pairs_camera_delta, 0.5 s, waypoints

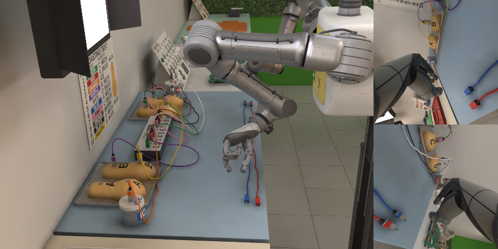R 241 -195 2095, 11 32 94, -99 -7 14, 13, tips 15 30 134, 16 71 135, 7 47 80, -11 43 71. L 154 136 1376, -9 92 -39, 99 2 -16, 12, tips 15 -30 134, 17 -71 135, 6 -47 80, -11 -43 71. Base. Camera 801, -5 -91 -41

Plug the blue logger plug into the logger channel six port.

R: position x=+36 y=+60 z=+24 rotation rx=+6.9 ry=-0.9 rz=-4.4 grip=-1 thumb thumb_x=+0 thumb_y=+0 thumb_z=+0 index index_x=+0 index_y=+0 index_z=+0 middle middle_x=+0 middle_y=+0 middle_z=-1 ring ring_x=+0 ring_y=+0 ring_z=-1 | L: position x=+34 y=+60 z=+11 rotation rx=-7.1 ry=+0.3 rz=+1.3 grip=+1 thumb thumb_x=+0 thumb_y=+0 thumb_z=+0 index index_x=+0 index_y=+1 index_z=+0 middle middle_x=+0 middle_y=+0 middle_z=+0 ring ring_x=+0 ring_y=+0 ring_z=+0 | base forward=+0 left=+0 turn_left=+0.0
